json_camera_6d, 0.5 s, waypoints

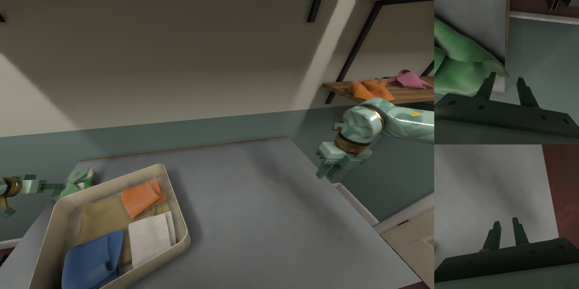R 356 98 474, 0 77 64, 100 1 -1, 26. L -703 179 619, 2 25 97, -100 5 1, 46. Base. Head 0 40. Camera 558, 0 -77 -64
{"right": {"position": [0.356, 0.098, 0.474], "rotation": [0.009, -0.643, 0.766, 1.000, 0.005, -0.007], "gripper": 0.026}, "left": {"position": [-0.703, 0.179, 0.619], "rotation": [0.044, 0.967, -0.249, -0.999, 0.049, 0.012], "gripper": 0.046}, "base": [0.000, 0.000, 0.000], "head": [0.001, 0.698]}

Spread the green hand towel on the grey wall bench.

{"right": {"position": [0.356, 0.098, 0.474], "rotation": [0.009, -0.643, 0.766, 1.000, 0.006, -0.007], "gripper": 0.026}, "left": {"position": [-0.701, 0.183, 0.621], "rotation": [0.044, 0.967, -0.250, -0.999, 0.048, 0.012], "gripper": 0.046}, "base": [0.000, 0.000, 0.000], "head": [0.001, 0.698]}
